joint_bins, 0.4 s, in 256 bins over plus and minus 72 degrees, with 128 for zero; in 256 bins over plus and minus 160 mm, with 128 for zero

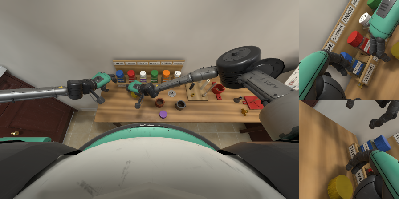R joints 71 13 -123 85 -4 -27 84, 418 107 834, 24 10 -96, 49 85 21, 60, tips 15 9 124, 23 84 125, 6 85 125, -10 40 66, -22 39 59. L joints 82 75 -125 120 -9 -25 77, 417 239 923, 30 4 -95, -80 56 -22, 53, tips 15 -13 125, 24 -81 126, 6 -81 126, -10 -40 66, -21 -39 59. Torso joints 395. Base. Head 0 63. Camera 69 0 1433, 44 0 -90, 0 -100 0

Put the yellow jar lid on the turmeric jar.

124 127 129 123 125 130 128 160 128 128 128 128 128 128 128 128 128 128 128 128 128 128 128 128 128 128 128 128 128 128 142 128 128 128 128 128 128 128 128 128 128 128 128 128 128 128 128 128 128 128 128 128
